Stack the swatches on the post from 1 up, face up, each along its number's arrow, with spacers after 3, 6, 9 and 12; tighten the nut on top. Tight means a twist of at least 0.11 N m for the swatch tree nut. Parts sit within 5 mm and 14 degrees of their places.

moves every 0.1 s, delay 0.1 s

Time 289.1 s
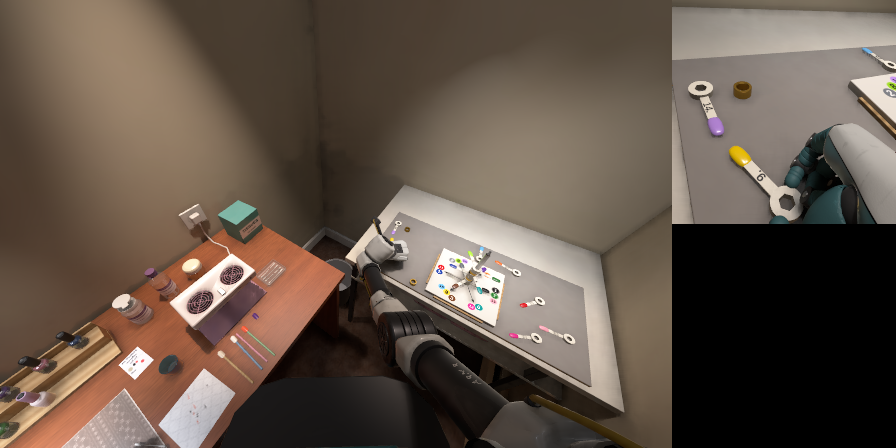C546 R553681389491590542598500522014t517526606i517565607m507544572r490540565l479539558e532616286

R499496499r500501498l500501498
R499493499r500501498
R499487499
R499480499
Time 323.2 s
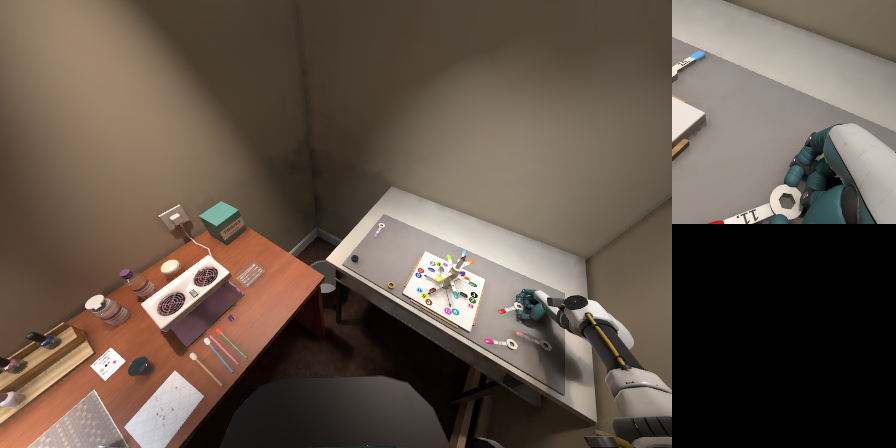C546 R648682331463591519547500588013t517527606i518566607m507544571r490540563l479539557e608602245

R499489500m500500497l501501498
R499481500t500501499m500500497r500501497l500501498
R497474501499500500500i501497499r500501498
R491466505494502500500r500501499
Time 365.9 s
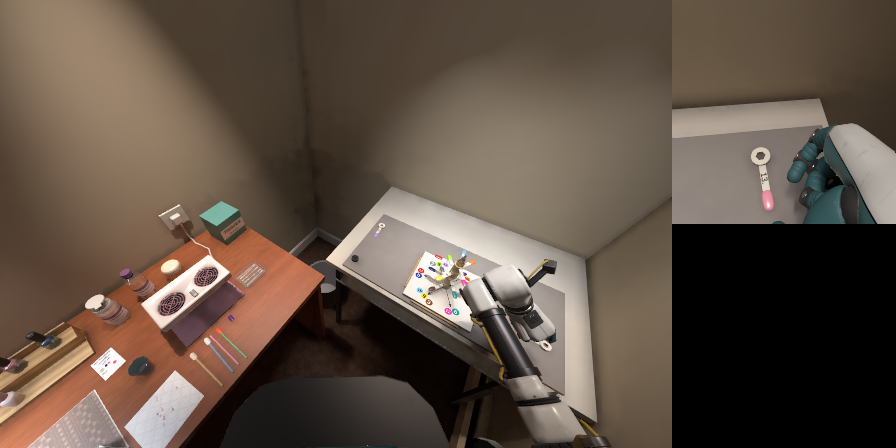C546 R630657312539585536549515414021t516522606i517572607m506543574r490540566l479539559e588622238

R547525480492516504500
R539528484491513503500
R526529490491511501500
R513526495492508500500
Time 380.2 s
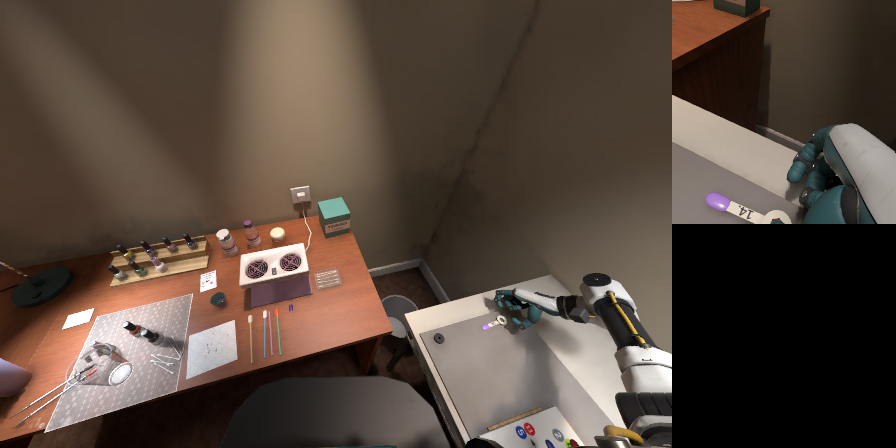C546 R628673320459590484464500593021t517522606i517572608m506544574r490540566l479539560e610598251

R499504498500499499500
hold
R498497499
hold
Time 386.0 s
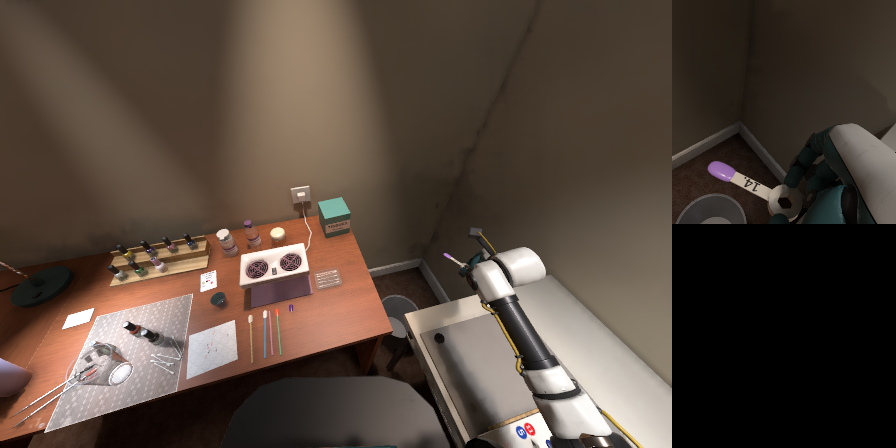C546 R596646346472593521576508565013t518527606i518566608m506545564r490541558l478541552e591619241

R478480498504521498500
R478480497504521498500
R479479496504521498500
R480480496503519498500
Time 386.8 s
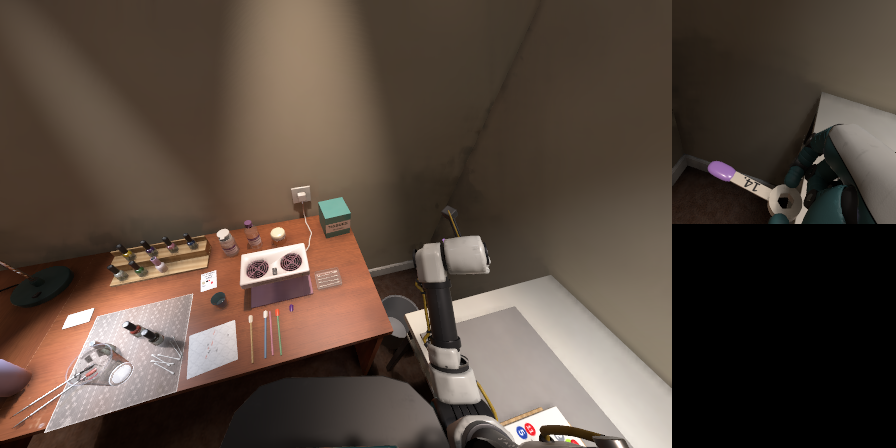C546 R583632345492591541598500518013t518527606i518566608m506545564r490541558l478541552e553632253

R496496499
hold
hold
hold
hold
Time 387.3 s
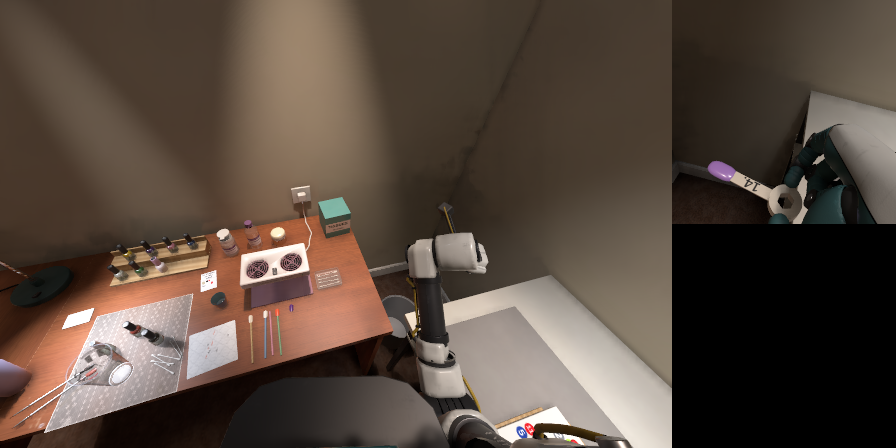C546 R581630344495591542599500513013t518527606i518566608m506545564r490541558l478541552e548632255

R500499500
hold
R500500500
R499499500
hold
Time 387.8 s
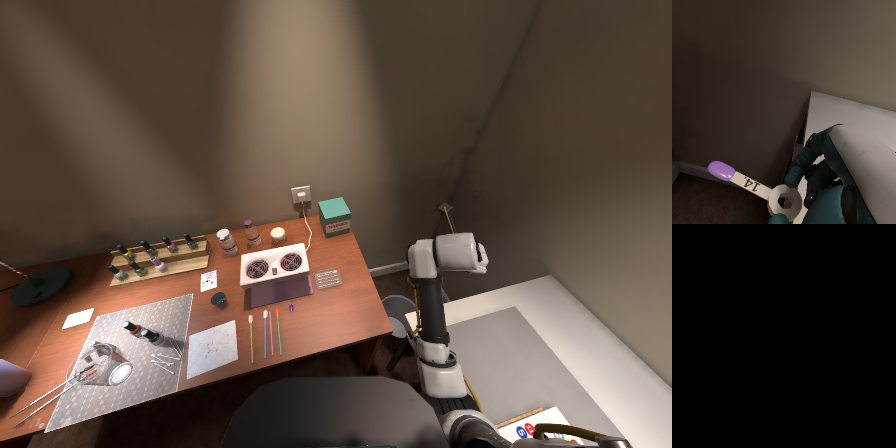C546 R582631344495591542599500513013t518527606i518566608m506545564r490541558l478541552e549632255

hold
B500500498
B499502490
B497503480
B496505468
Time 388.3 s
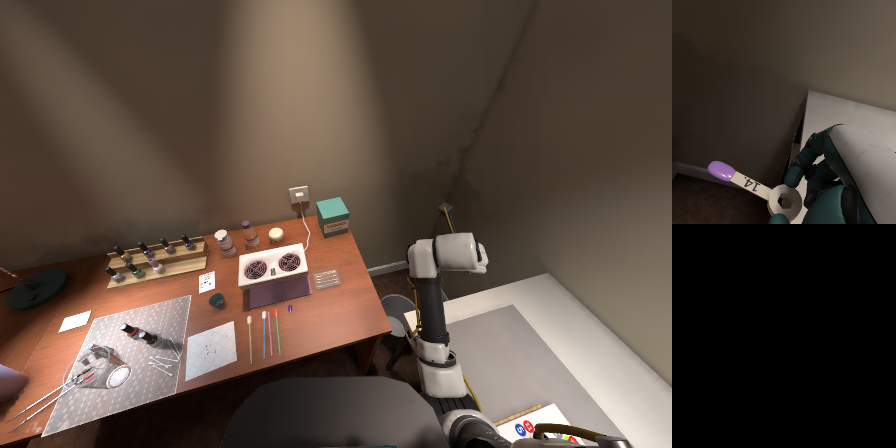C546 R582631344495591542599500513013t518527606i518566608m506545564r490541558l478541552e548632255

B495507458
B494509449
B493510440
B492510433
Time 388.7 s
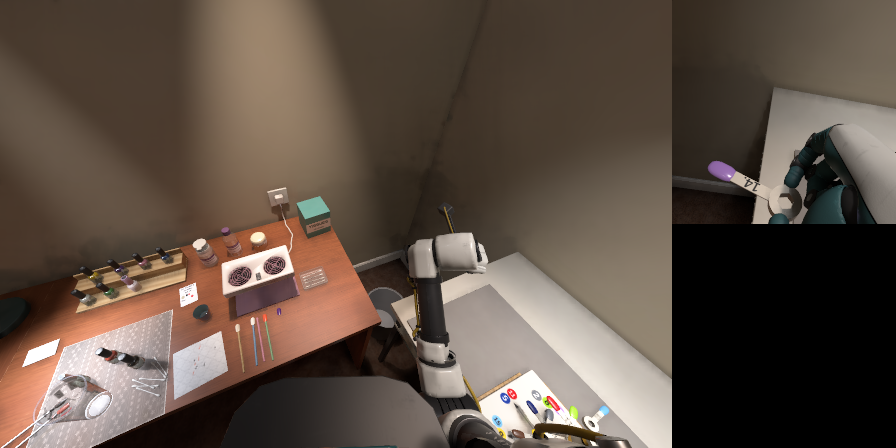C546 R582630344495591542599500513013t518527606i518566608m506545564r490541558l478541552e548632256

B491512426
B491513422
B491513419
B490513417
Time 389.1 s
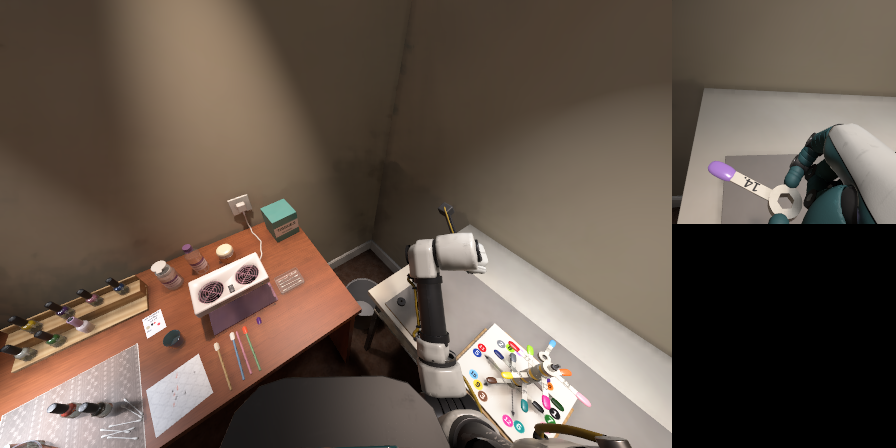C546 R582630345495591542599500513013t518527606i518566608m506545564r490541558l478541552e548632257

B490514418
B490514418
B491513421
B492512428
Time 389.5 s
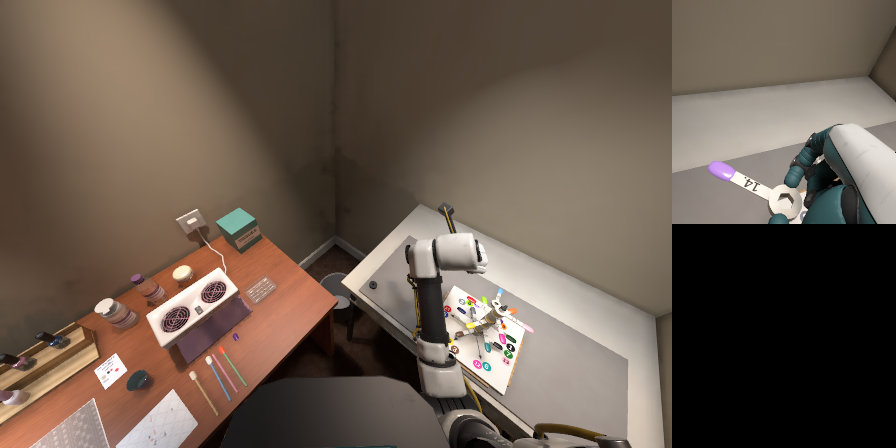C546 R582630345495591542599500513013t518527606i518566608m506545564r490541558l478541552e549632257

B492511434
B493509441
B494508449
B495507458
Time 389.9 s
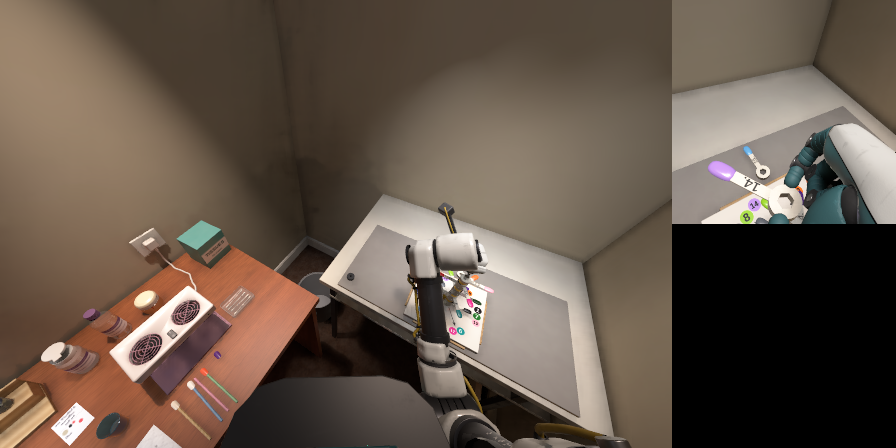C545 R582630345495591542599500513013t518527606i518566608m506545564r490541558l478541552e549632257

B496505470
B498503480
hold
hold
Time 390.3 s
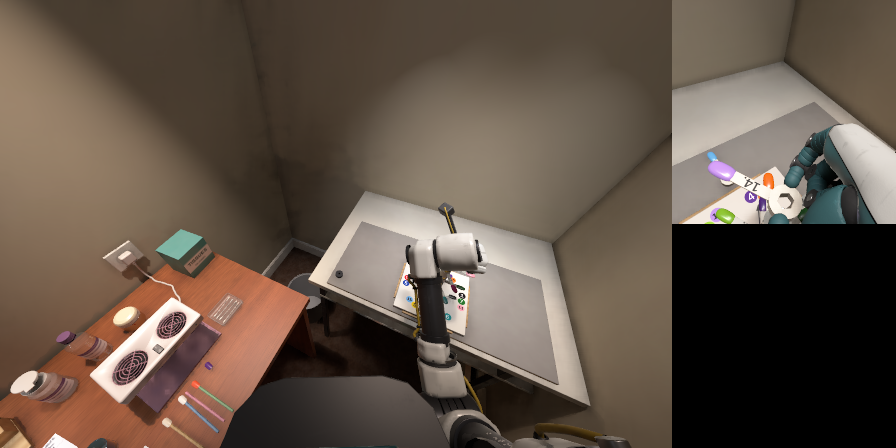C545 R582630345495591542599500513013t518527606i518566608m506545564r490541558l478541552e549632256

hold
hold
hold
hold
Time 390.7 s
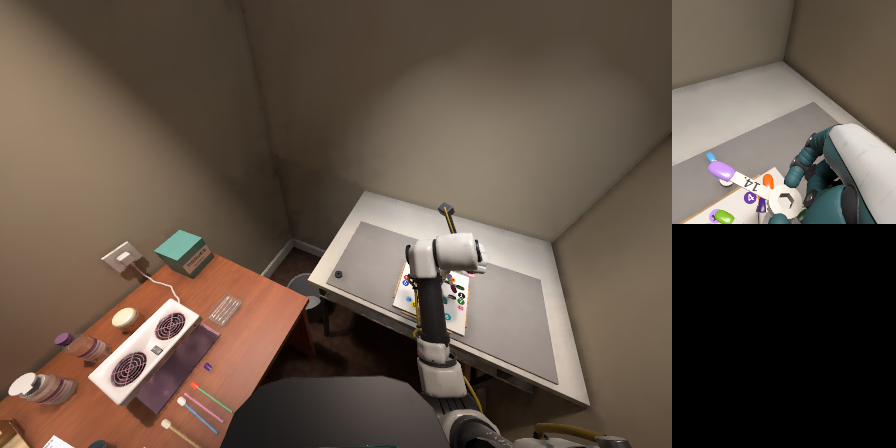C546 R582631344495591542599500513013t518527606i518566608m506545564r490541558l478541552e549632255

R498504499499498500500
R498511499499496500500
R498515499499496499500
R499513499499497499500
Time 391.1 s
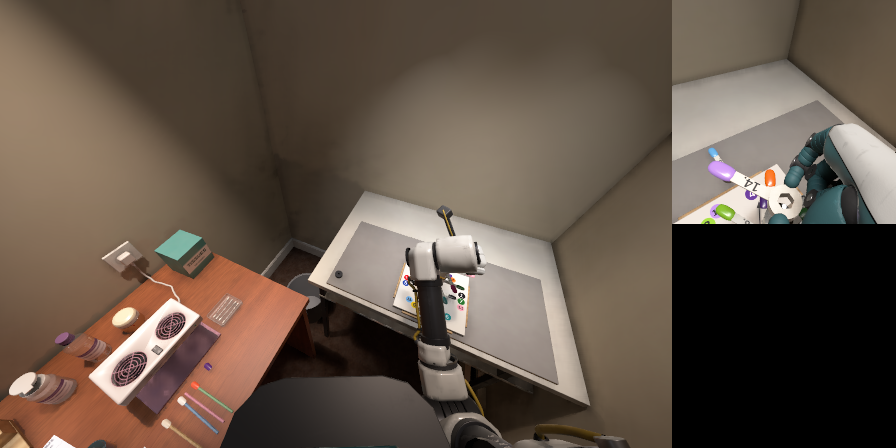C546 R581633344493591541599500516013t518527606i518566608m506545564r490541558l478541552e549632254

R499510500
R499509500
R499508500
R499507499t499501499i501496499r500501500
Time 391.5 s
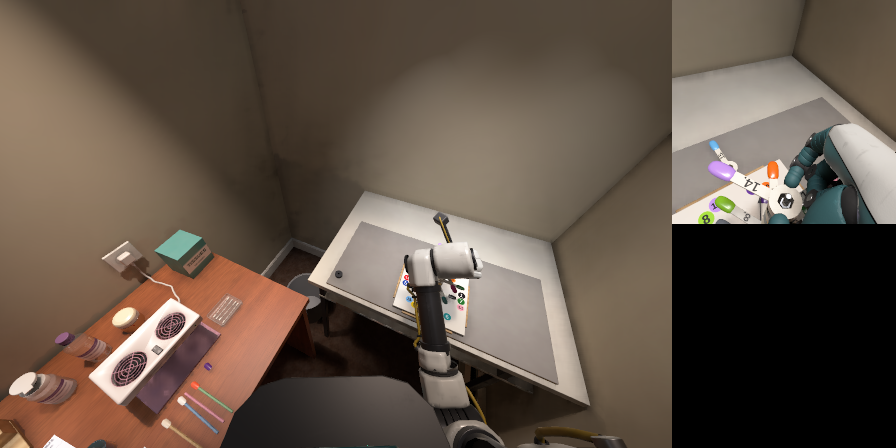C546 R581638344493591540598499518013t518527606i518566608m506545564r490541558l478541552e550633251

R499506499i500498500
Rt500499500i500501500r500499500
R498501500t500496501i499503500r500499500
Rt500494500i500505499
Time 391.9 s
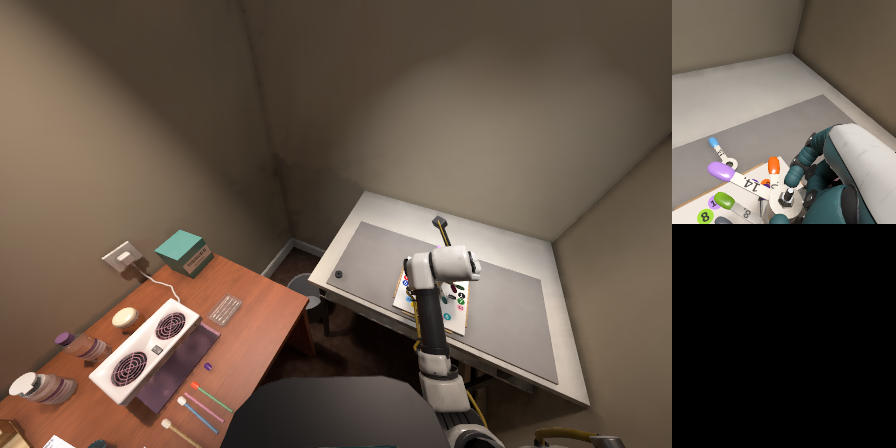C546 R581640344493591540598499518014t517527606i517567608m506545564r490541558l478541552e550633249

R499499500i499506499m500499504r500500503l500498502
Ri499504500m500500506r500500504l501498503
Rt499500500i499501500m500500506r500499503l500499505
Rm500500506r500500502
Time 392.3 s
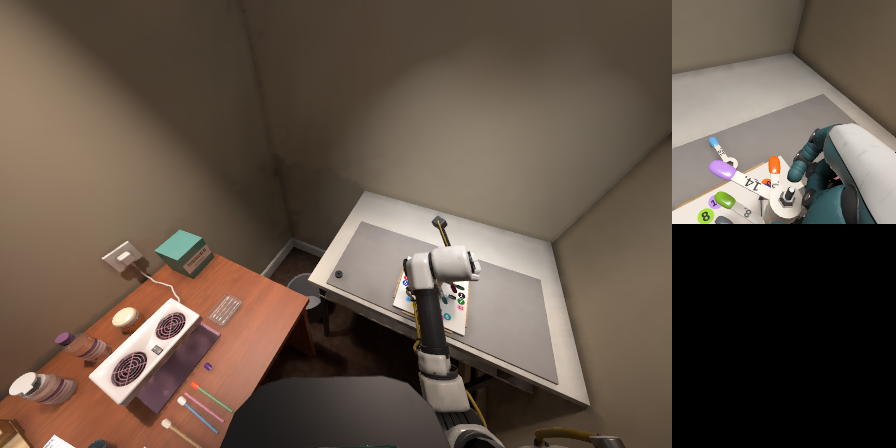C546 R581640344493591540598499518022t517521606i517573608m506544569r491541561l479539555e550633249

R499497499i500499500r499500502l500500503
R499492497
R500486494m500500501r500500502l500500502
R501481488501500501500m500500501r500500502
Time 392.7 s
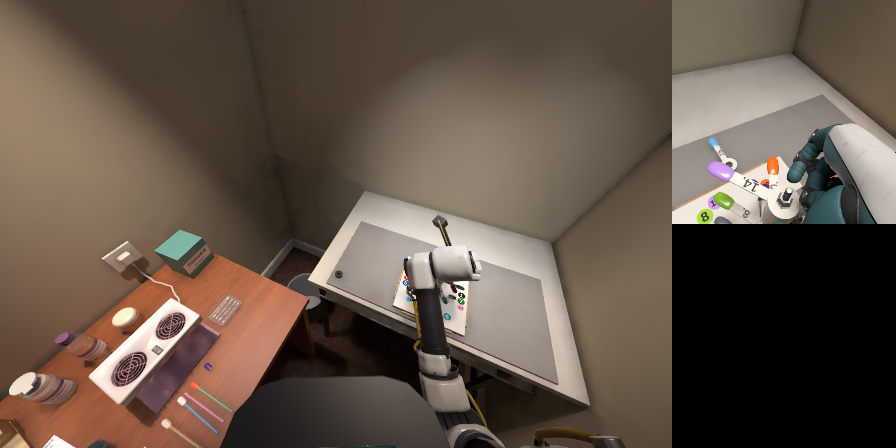C546 R581639344493591540598499518021t516522606i517572608m506544573r490541563l478539558e550633249

R502479482r500500502l501500501
R502480481501500501500r500500502
R502483485
R500489491
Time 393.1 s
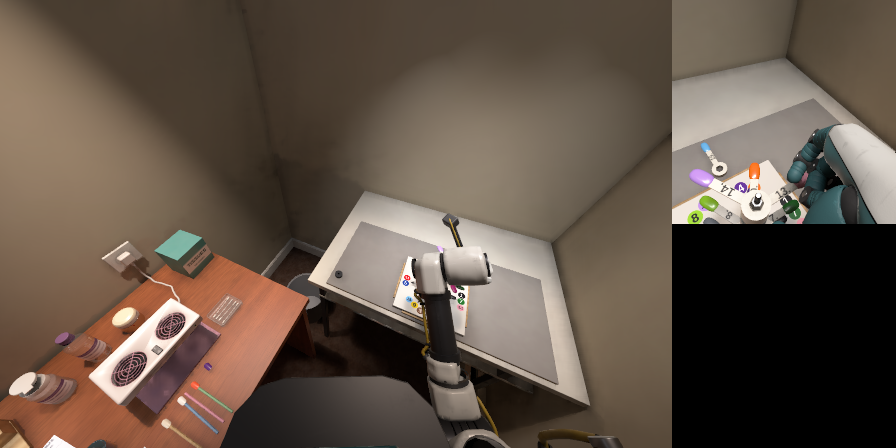C546 R583632338492591541598500518021t516522606i517572608m506544574r490541565l479539560e553633248

R499495496500500500500
hold
hold
hold
B500498505
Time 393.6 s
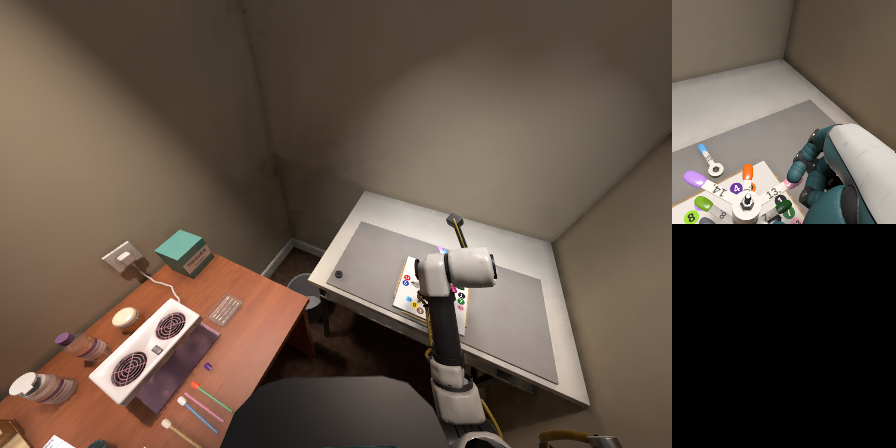C546 R583630336492591542598500518021t516522606i517572608m506544574r490541566l479539560e554633247

B499495515
B498491526
B497488537
B497484547
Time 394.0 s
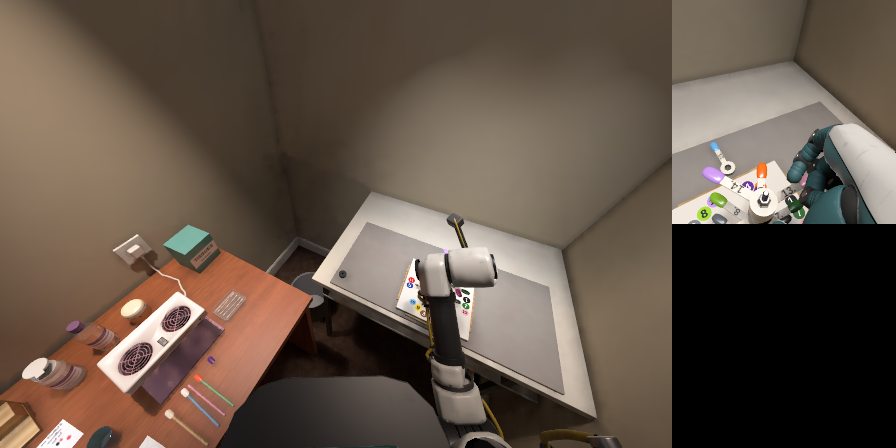C546 R583630336492591542598500518021t516522606i517572608m506544574r490541566l479539560e555633246

B496481556
B496479564
B495477570
B495474577
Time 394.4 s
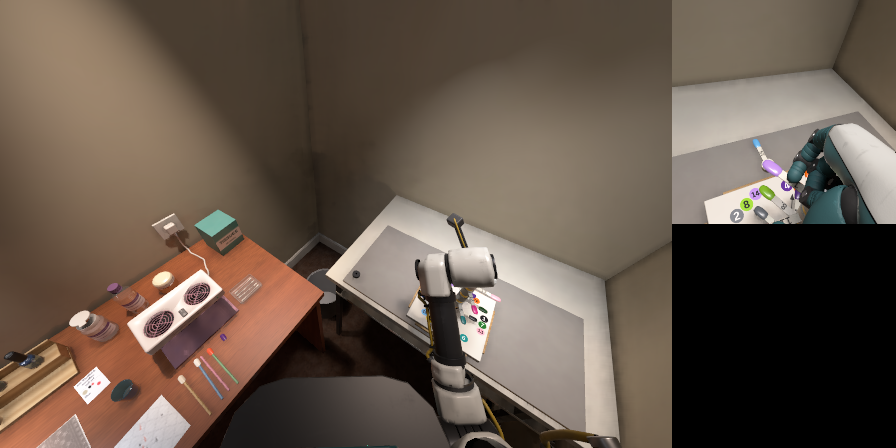C545 R583630336492591542598500518021t516522606i517572608m506544574r490541566l479539560e554633246

B495473580
B496473581
R499499501 B496473581
B495473582
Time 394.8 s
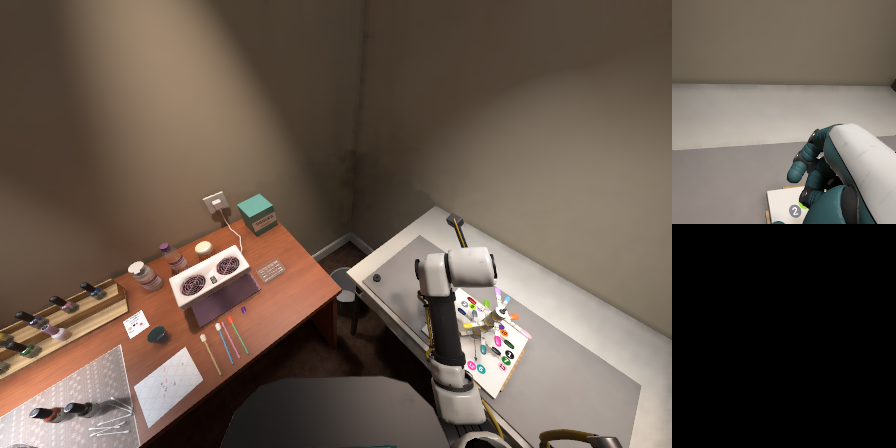C545 R583630337492591542598500518021t516522606i517572608m506544574r490541566l479539560e553633246

B495474578
B495474576
B496477569
B496479562
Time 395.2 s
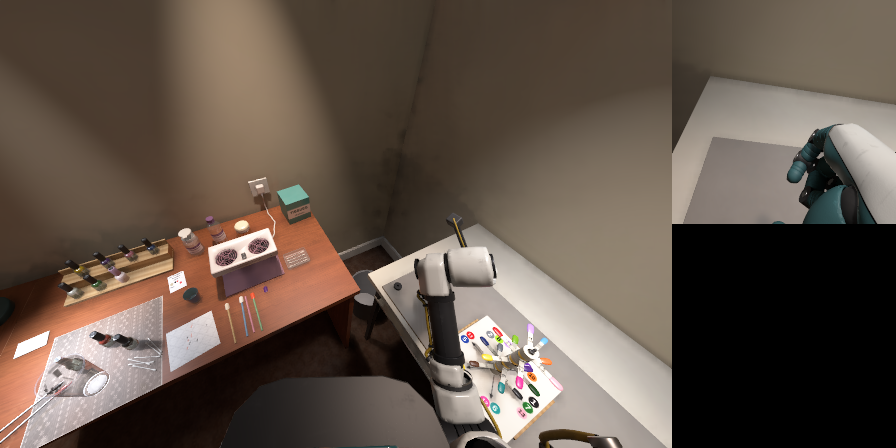C545 R583630337492591541598500518021t516522606i517572608m506544574r490541566l479539560e553633246

B497482555
B497485545
B497488536
B498492525
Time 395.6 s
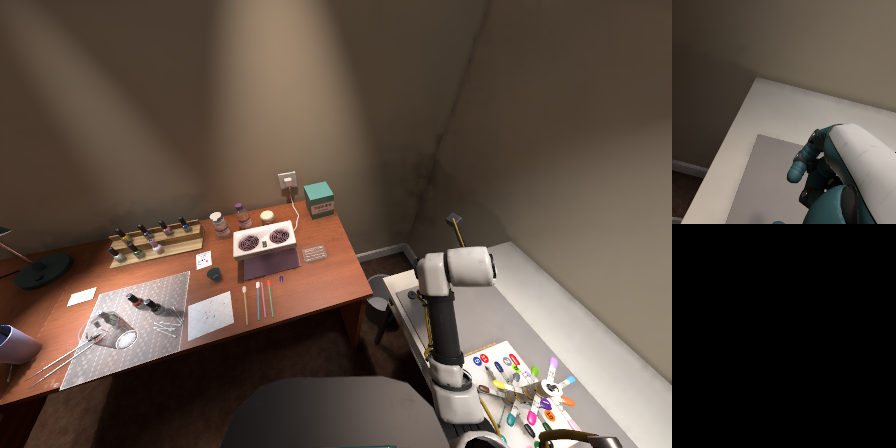C546 R582630336492591541598500518021t516522606i517572608m506544574r490541566l479539560e553633246

B499496513
hold
hold
hold
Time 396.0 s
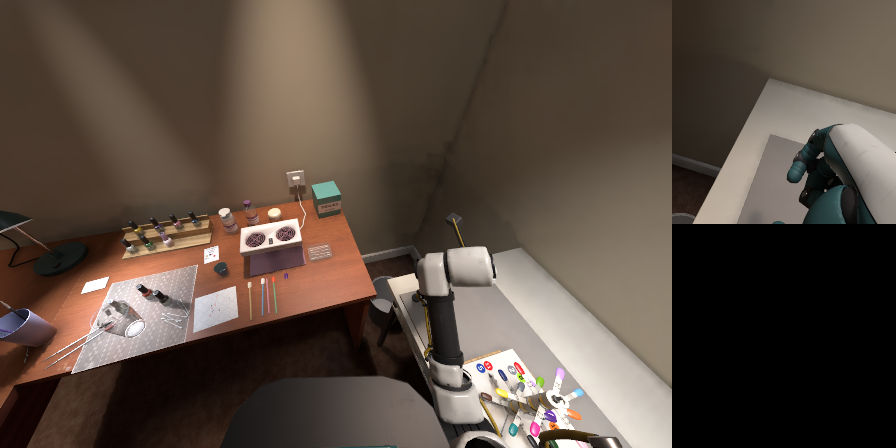C546 R582630336492591541598500518021t516522606i517572608m506544574r490541566l479539560e553633247

hold
hold
R503504501499496501500
R506510503498492501500
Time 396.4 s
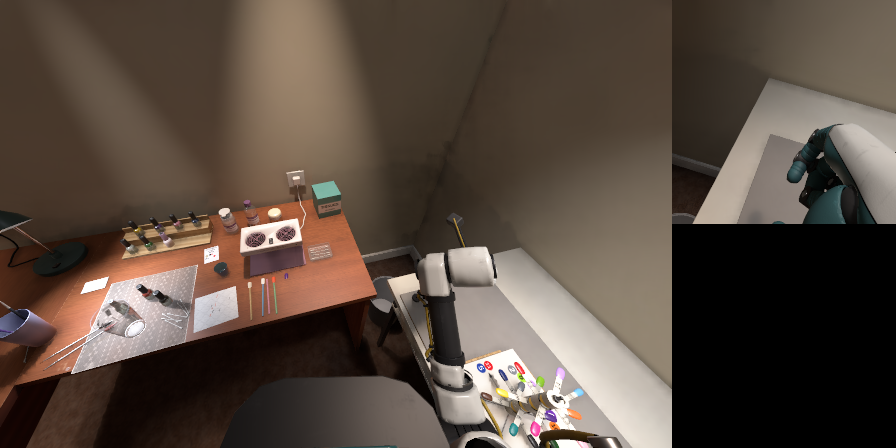C546 R583630337492591541598500518021t516522606i517572608m506544574r490541566l479539560e554633247

R510517505497487502500
R513521505496484503500
R515524504494481504500
R516525504494480504500
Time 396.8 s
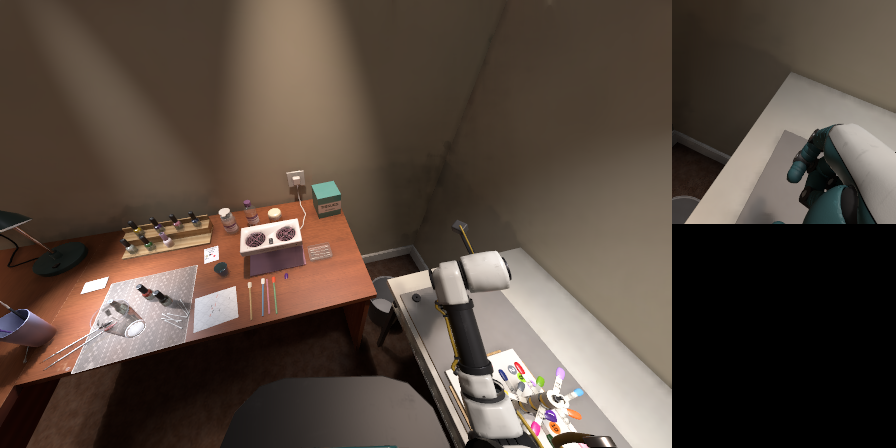C546 R587637338483592535594504535021t516522606i517572608m506544574r490541566l479539560e567631242

R516525503494480505500
R517524502494479505500
R518523499494479506500
R519522497495479506500
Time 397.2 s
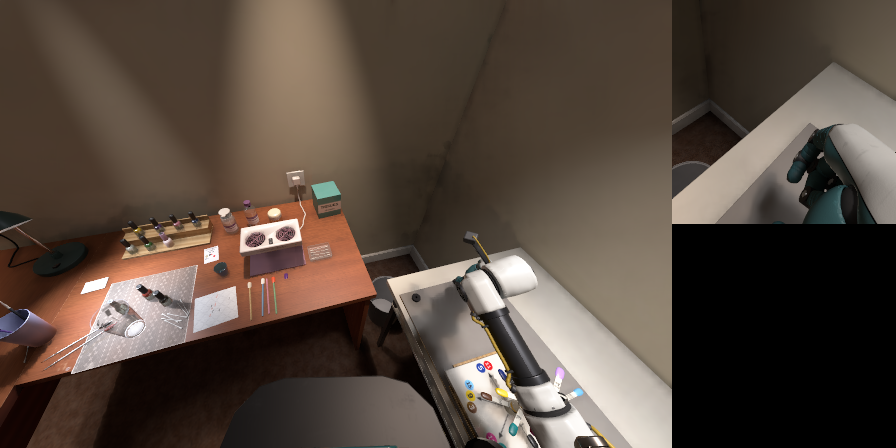C546 R593648339469593520580514558021t516522606i517572608m506544574r490541566l479539560e589621236

R520521495495480507500
R521520493496480507500
R523519489496480507500
R524518485497479507500
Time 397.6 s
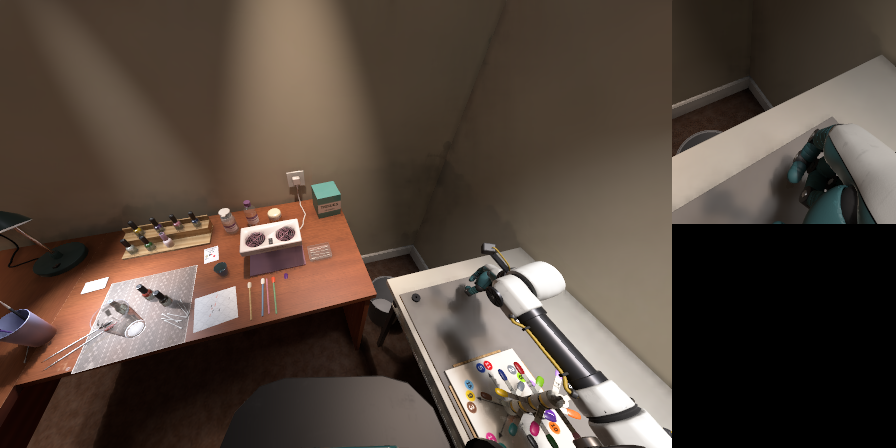C546 R599655336459591506563524574021t516522606i517572608m506544574r490541566l479539560e605607233

R526516482498480507500
R528515478499480506500
R530513473500479506500
R530511470501479506500
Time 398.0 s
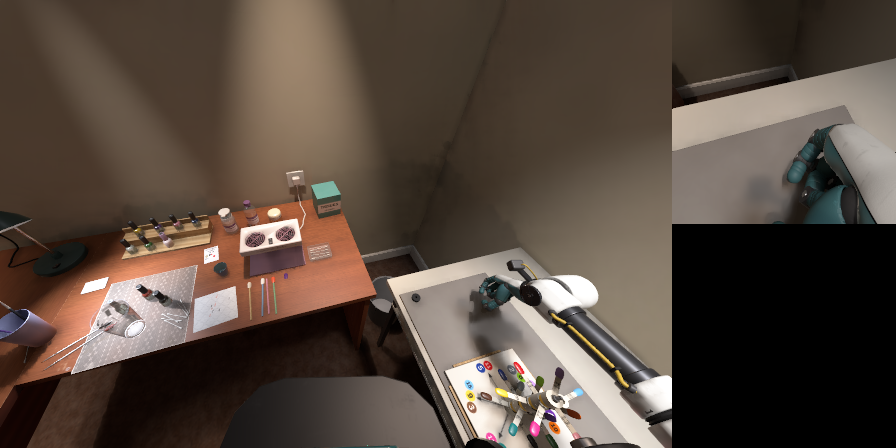C546 R609662329451587491539531587021t516522606i517572608m506544574r490541566l479539560e614594233

R530508467503480506500
R529507463504479506500
R527505459505479506500
R526503457506479506500
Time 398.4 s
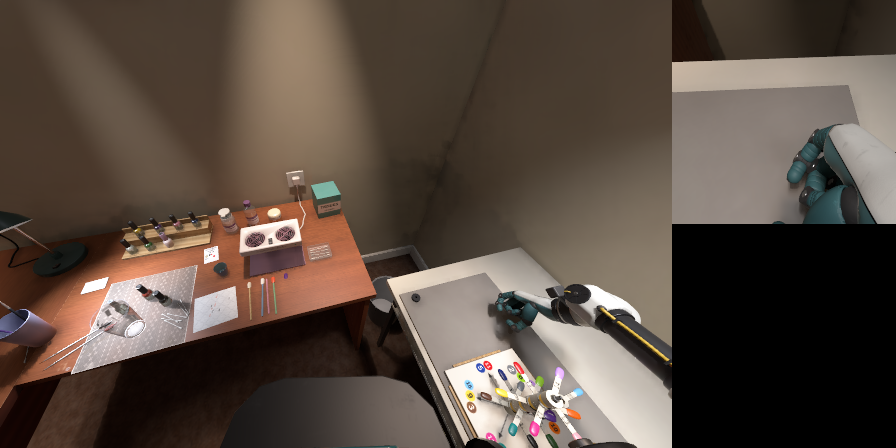C546 R622667315449583478508530595021t516522606i517572608m506544574r490541566l479539560e619585234

R524501454508480505500
R523502452509480505500
R521503448510480503500
R518505445510480502500
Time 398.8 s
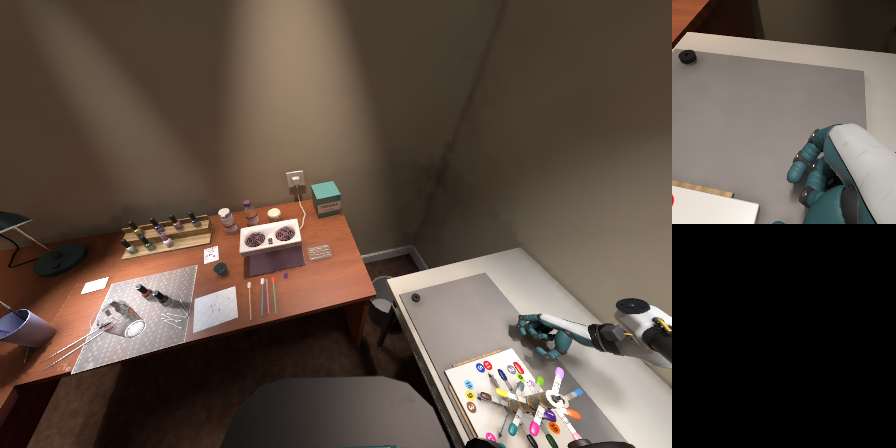C546 R632669297450582474482520596021t516522606i517572608m506544574r490541566l479539560e620581235

R514507443511481499500
R511509445511482498500
R507510453510484496500
R504510464509486496500
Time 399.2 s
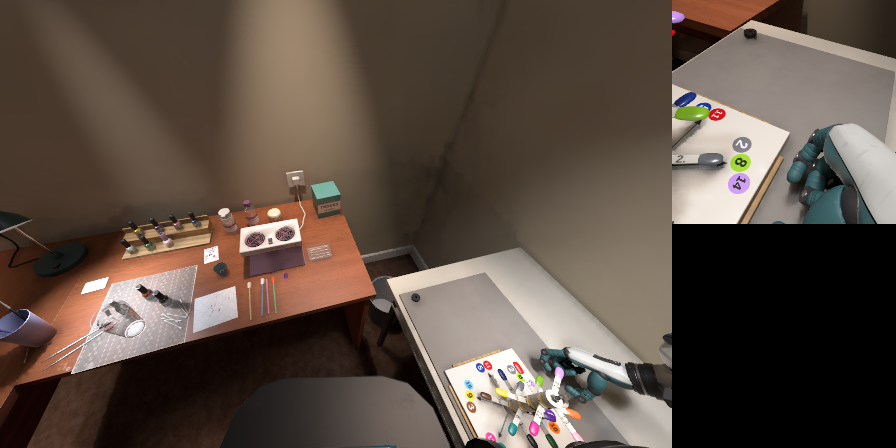C545 R639673277457587475459506591021t516522606i517572608m506544574r490541566l479539560e620581233

R501508476507490496500
R499506485505493497500
R498502492
hold
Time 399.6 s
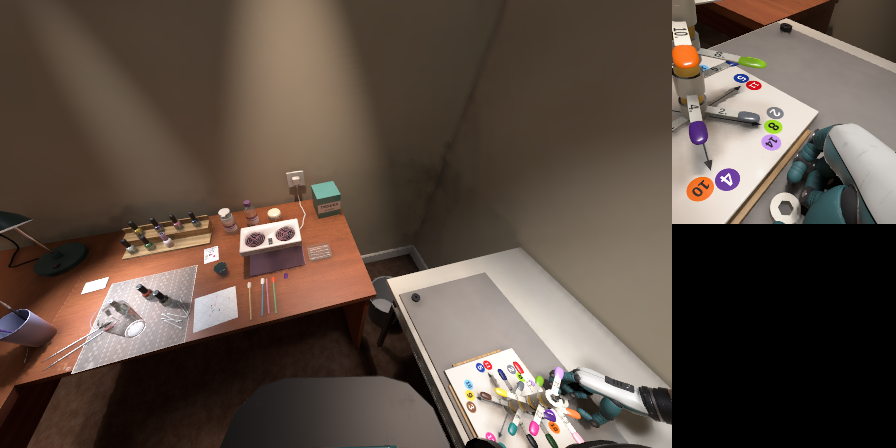C545 R640677268464590478448500586021t516522606i517572608m506544574r490541566l479539560e620582230

hold
R498497500500500500500
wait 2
R498502504
R498506507501499499500
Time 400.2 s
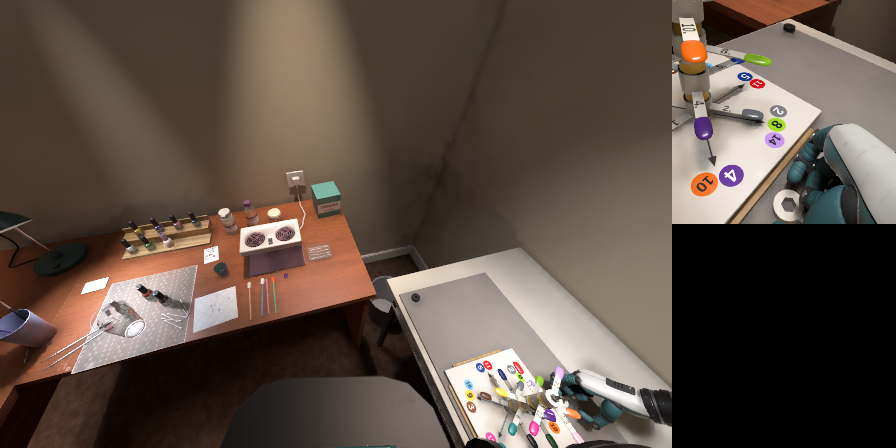C545 R640677267464590478448500585021t516522606i517572608m506544574r490541566l479539560e620583230

R498509507
R498508503t501505500i501495500
R497506501
Ri501495500
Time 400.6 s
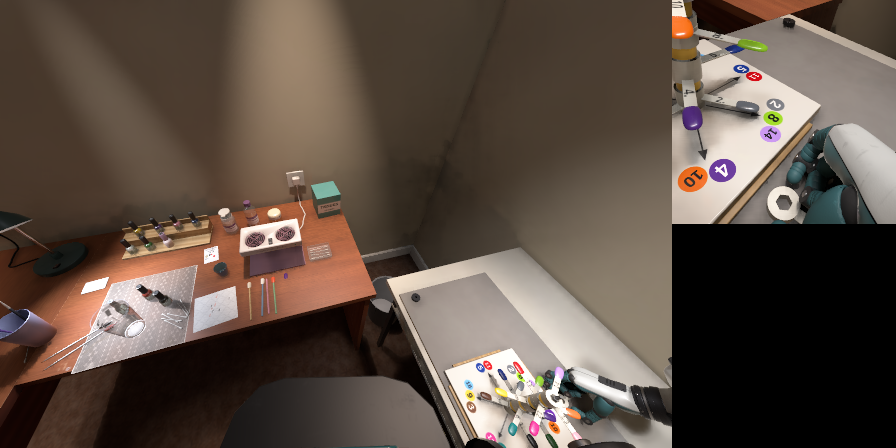C545 R640681269464591478447499585018t517524606i517569608m506544574r490541566l479539560e617588233

Ri500495500
R498498500t500500501i499500500
Rt500499499i500498499m500500499
Rt500501499i501497498m500500497r500500497l500500497
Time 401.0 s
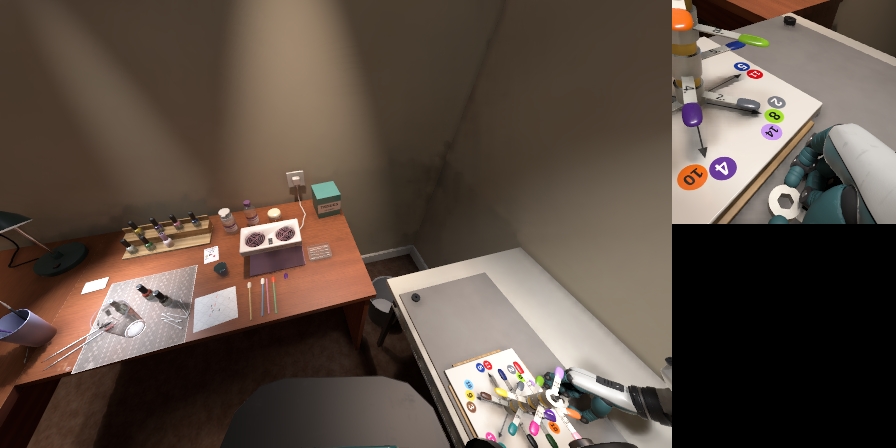C545 R640681269464591478447499585014t517526607i517567608m506544574r490541566l479539560e617590233

hold
Rt500503499i501496499m500500497r500500497
Rm500500497r500500497l501500498
R497495500t499503499i500496499m500500497l501501498
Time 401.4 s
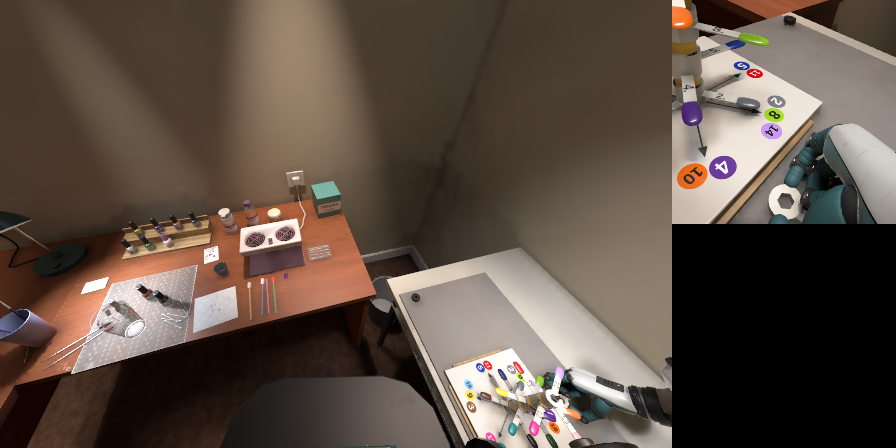C545 R640682269465591478447500585013t518527606i518565607m506544571r490540563l479539557e616590234

R497492500m500500497r500500497l500501498
R498486500m500500497r500500497l500500498
R498479500t500502499m500500497r500501498l500500498
R497476508497503501500
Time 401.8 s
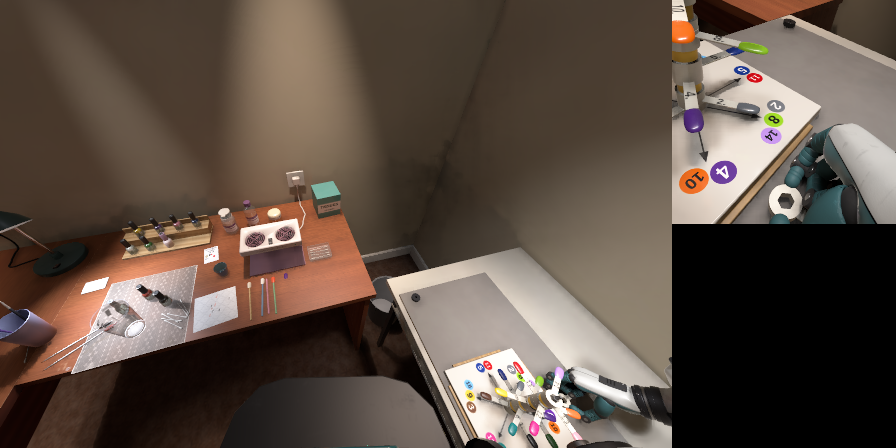C545 R640679269465591478447500585013t517527606i517566608m506544567r490540559l479540554e618587232

R496477520493507504500
R494480536491511505500m500501499r499501499l500501499
R491480549490514505500
R487481556490515503500
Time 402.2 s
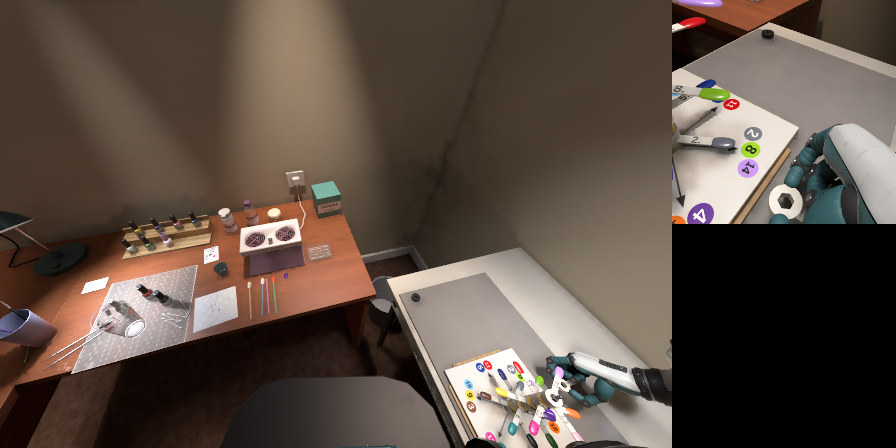C545 R639671278458587474455505589013t517527606i517566608m506545565r490542558l479541553e620582233

R483482559490515501500
R480484558491515500500
R478485557493515499500
R475485556494515498500
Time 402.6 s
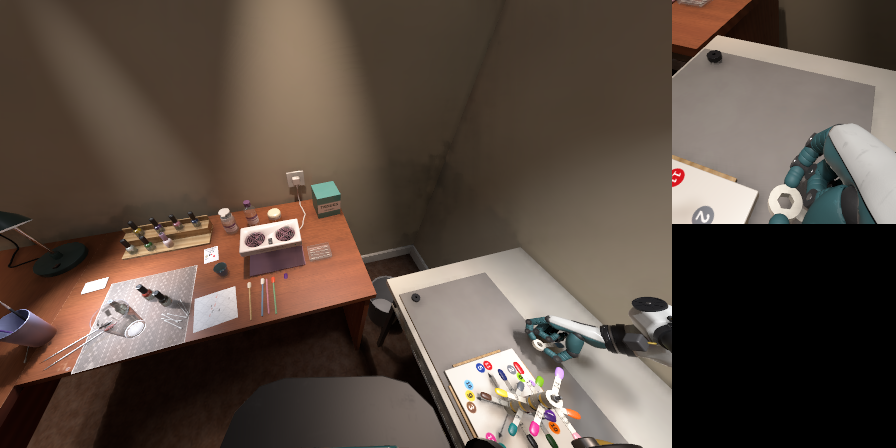C546 R633665300451583472473516595013t517527606i517566608m506545565r490542558l478541552e620583237

R473485554495515497500
R472485554496515497500
R471484553497516497500
R470483551498517496500
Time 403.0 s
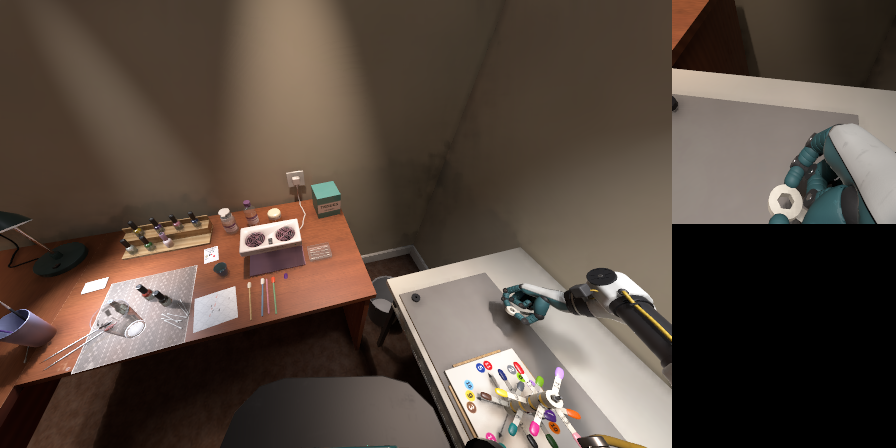C546 R623660321449583476493523597013t517527606i517566608m506545565r490542558l478541552e618587240

R468482550498518495500
R466481549499518495500
R465479547500519495500
R465478545501521495500
